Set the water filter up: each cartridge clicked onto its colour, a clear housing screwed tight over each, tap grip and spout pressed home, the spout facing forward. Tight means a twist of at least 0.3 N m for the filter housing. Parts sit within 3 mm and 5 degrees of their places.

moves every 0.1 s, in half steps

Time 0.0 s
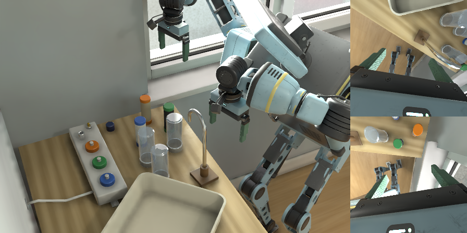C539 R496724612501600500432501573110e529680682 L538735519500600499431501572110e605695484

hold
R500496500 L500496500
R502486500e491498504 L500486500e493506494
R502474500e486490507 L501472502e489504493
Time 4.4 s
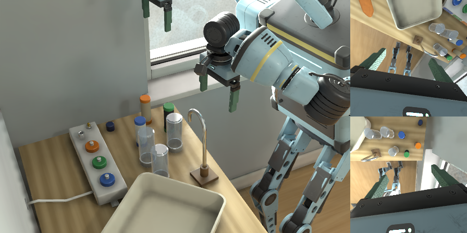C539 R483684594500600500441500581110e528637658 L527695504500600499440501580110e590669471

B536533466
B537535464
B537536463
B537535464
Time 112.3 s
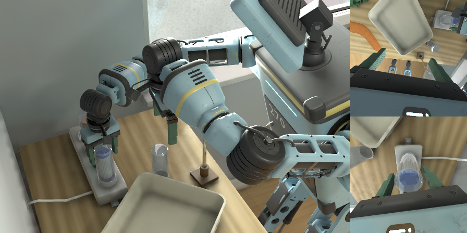C539 R441761516500600500426500432072e490702576 L492695476500600499467501594110e540669424

R500500500500392500500e500494502
R500500500500390500500
R500500500500390500500
R500500500500390500500
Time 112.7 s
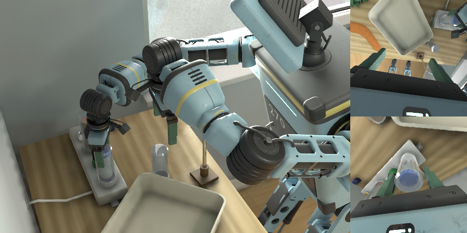C539 R441761516500600500500500400072e490702576 L492695476500600499467501594110e540669424

R500500500500390500500e500494500
R500500500500396500500
R500500500500428500500
R500502500500464500481
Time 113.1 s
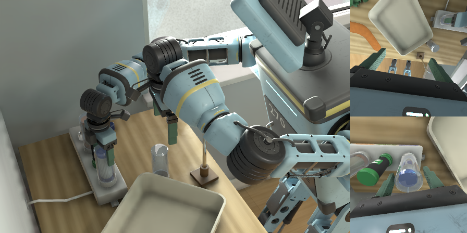C539 R441761516500600500565500424072e490701576 L492695476500600499467501594110e540668424

R500500500500486500500
hold
hold
R500500500500546500500
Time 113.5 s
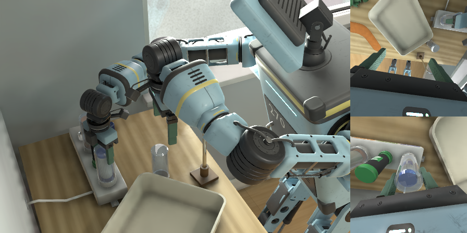C539 R441761516500600500570500429057e490701576 L492695476500600499467501594110e540668424

R500502500500592500494e500500500
R500502500500608500500
R500502500500610500500
R500502500500610500500
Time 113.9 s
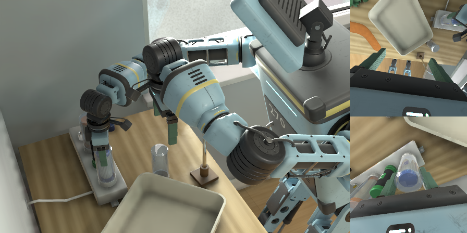C539 R441761516500600500502500400057e490702576 L492695476500600499467501594110e540669424

R500502500500610500500e500498500
R500502500500610500500
R500502500500610500500
R500502500500610500500
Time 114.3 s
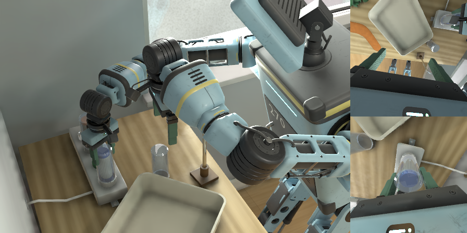C539 R441761516500600500427500431057e490703575 L492695476500600499467501594110e540669424

R500502500500610500500e501500502
R500502500500610502500
R500502500500608502500
R500502500500608502500
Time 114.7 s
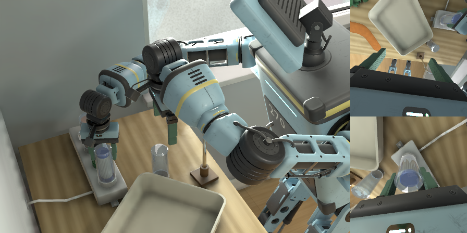C539 R441761516500600500400500507057e490703575 L492695476500600499467501594110e540669424

R500502500500610502500e501502502
R500502500500610502500
R500502500500610502500
R500502500500610502500e499502504
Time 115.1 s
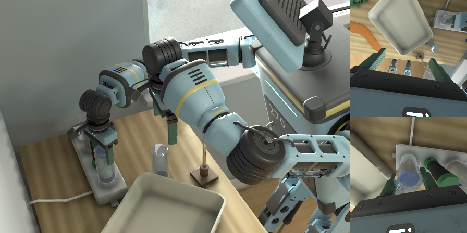C539 R441761516501600500438500579057e491704575 L492695476500600499467501594110e540668424

R500502500500610502500
R500502500500610502500
R500502500500610502500
R500502500500608502500e501502502
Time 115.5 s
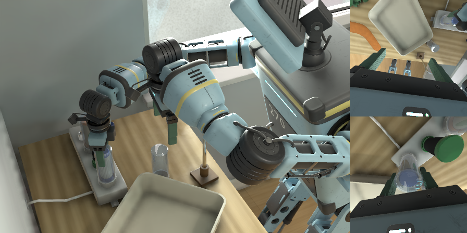C539 R441761516501600500517500599057e491705575 L492695476500600499467501594110e540669424

R500502500500608502500
R500502500500610502500
R500502500500610502500
R500502500501610502500e500502502
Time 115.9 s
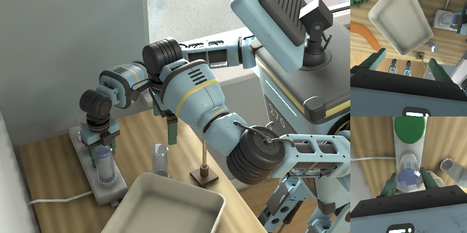C539 R441761516500600500584500554057e491706575 L492695476500600499467501594110e540669424

R500502500502610500500
R500502500500608500500
R500502500500604500500
R500502500500572500500e500500500
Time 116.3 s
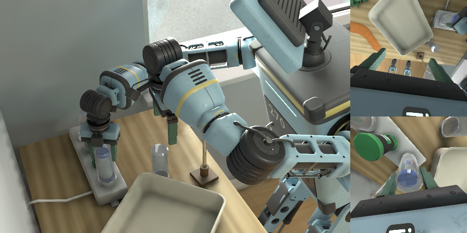C539 R441761516500600500597500476057e491708575 L492695476500600499467501594110e540669424

R500502500500536500515
R500502500500514500500
R500500500500504500500
hold
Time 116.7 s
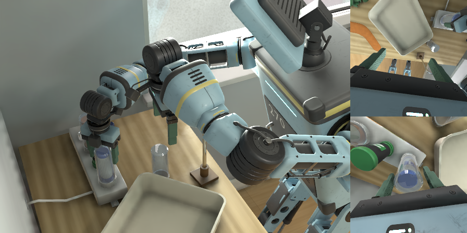C539 R441762516500600500592500460072e491707575 L492695476500600499467501594110e540669424

hold
R498500500500460500500
R498502500500420500500
R500502500500406500500
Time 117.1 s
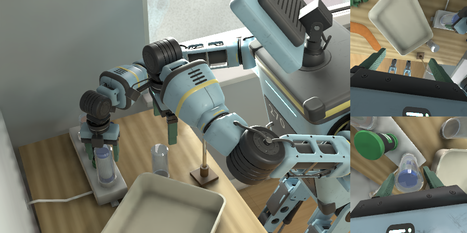C539 R441762516500600500600500498072e491707575 L492695476500600499467501594110e540669424

R500500500502406500500e501492502
R500500500500406500500
R500500500500406500500
R502502500500406500500
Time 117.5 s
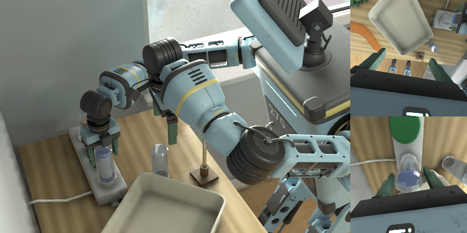C539 R441762516500600500577500564072e491706575 L492695476500600499467501594110e540669424

R500500500500410500500e500492502
R500500500500438500500
R500500500500468500483
R500502500500486500500
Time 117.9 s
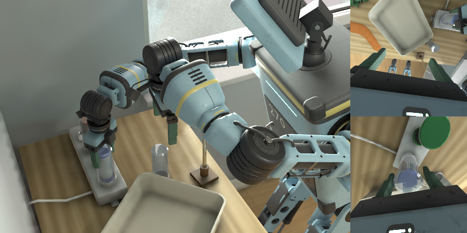C539 R441762516500600500546500589063e491705576 L492695476500600499467501594110e540669424

R500500500
hold
hold
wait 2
R500500500500536500500
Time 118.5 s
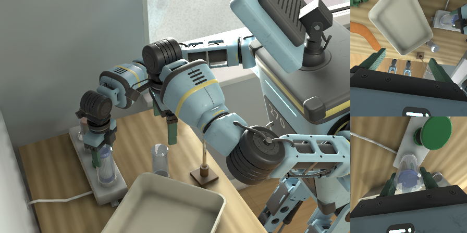C539 R441762516500600500548500588057e491705576 L492695476500600499467501594110e540669424

R500502500500572500500
R500502500500586500500
R500502502500588500500e500500500
R500502500500588500500
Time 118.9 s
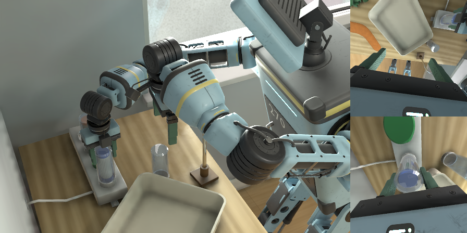C539 R441762516500600501591500542057e491706575 L492695476500600499467501594110e540669424

R500502502500588500500
R500502502498588501500
R499502504498586501500
R500500502498564501500e499500504
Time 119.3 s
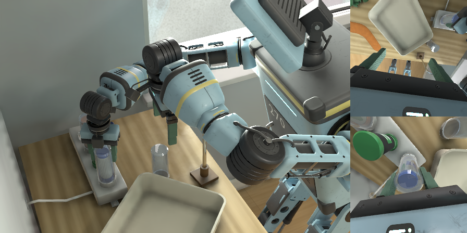C539 R441762516500600500598500483058e491708575 L492695476500600499467501594110e540669424

R500500500500542502493
R500500500500528502500
R500500500500522502493
R500500500500520502500
